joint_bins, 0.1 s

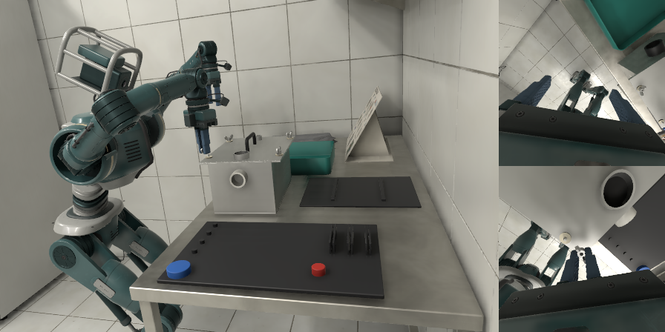R joints 121 36 -94 107 -62 97 24, 388 -122 211, 0 0 -100, 74 -68 0, 13. L joints 158 64 -119 106 -54 114 -108, 327 330 302, 0 0 -100, 49 -87 0, 110. Torso joints 265. Base. Camera 702 -1213 464, -16 95 -27, 99 14 -10

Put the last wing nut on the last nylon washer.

126 126 131 128 127 129 113 0 128 128 128 128 128 128 128 255 128 128 128 128
